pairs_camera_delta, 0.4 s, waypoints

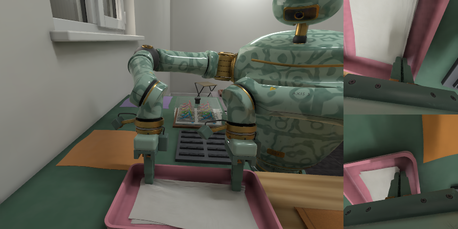R -55 157 501, -2 98 21, 9 -21 97, 2. L 154 168 485, -2 98 18, 10 -18 98, 3. Base. Camera 346, 1 -94 -35

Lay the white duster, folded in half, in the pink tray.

R: position x=-2 y=+2 z=+3 rotation rx=+0.2 ry=+0.1 rz=+0.3 grip=-1 | L: position x=+1 y=+2 z=+1 rotation rx=+0.1 ry=+0.0 rz=-0.2 grip=+3 | base forward=+0 left=+0 turn_left=+0.0
